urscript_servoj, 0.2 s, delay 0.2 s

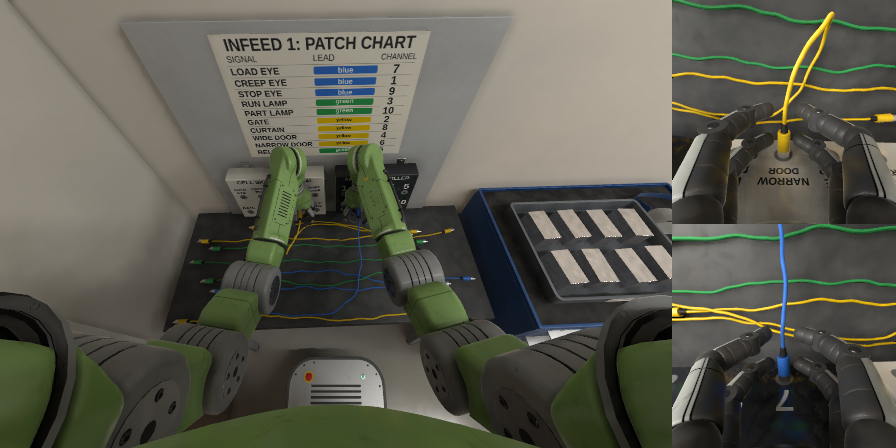R joints -14 17 37 47 135 126 58, 582 -74 85, 0 0 -100, -3 100 0, 21, tips 19 -19 147, 18 18 147, -18 18 147, -18 -18 147. L joints -9 16 30 60 131 133 52, 575 120 85, 0 0 -100, -4 100 0, 21, tips 19 19 147, 18 -18 147, -18 -18 147, -18 18 146. Torso joints 818. Base. Head 0 57. Camera 106 0 791, 54 0 -84, 0 -100 0
servoj([-0.2433, 0.2991, 0.6537, 0.8116, 2.3627, 2.1996, 1.0058]) # right
rq_move(213) # right
set_thumb([0.019, -0.019, 0.147]) # right
set_index([0.018, 0.018, 0.147]) # right
set_middle([-0.018, 0.018, 0.147]) # right
set_ring([-0.018, -0.018, 0.147]) # right
servoj([-0.1575, 0.2820, 0.5196, 1.0397, 2.2817, 2.3241, 0.9143]) # left
rq_move(212) # left
set_thumb([0.019, 0.019, 0.147]) # left
set_index([0.018, -0.018, 0.147]) # left
set_middle([-0.018, -0.018, 0.147]) # left
set_ring([-0.018, 0.018, 0.146]) # left
set_torso([0.818])
set_base([0.000, 0.000, 0.0000])
set_head([0.0001, 1.0001])

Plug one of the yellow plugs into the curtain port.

servoj([-0.2048, 0.1787, 0.7801, 0.8978, 2.2601, 2.3564, 1.0618]) # right
rq_move(216) # right
set_thumb([0.019, -0.018, 0.146]) # right
servoj([-0.1568, 0.2113, 0.6162, 1.0781, 2.1956, 2.4458, 0.8621]) # left
rq_move(216) # left
set_thumb([0.019, 0.018, 0.147]) # left
set_middle([-0.018, -0.017, 0.147]) # left
